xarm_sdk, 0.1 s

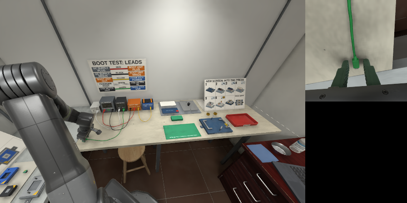R 515 -185 18, 36 18 -91, -45 89 0, 28. Base. Camera -122 -75 667, 42 -68 -60, -85 -53 0
arm.set_servo_cartesian([514.8, -184.5, 17.6, -180.0, 24.0, -153.1])
arm.set_gripper_position(215)
base.move(0.0, 0.0, 0.0)

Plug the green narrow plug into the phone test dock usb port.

arm.set_servo_cartesian([516.1, -183.9, 15.7, -180.1, 24.0, -152.6])
base.move(-0.1, 0.0, 0.0)
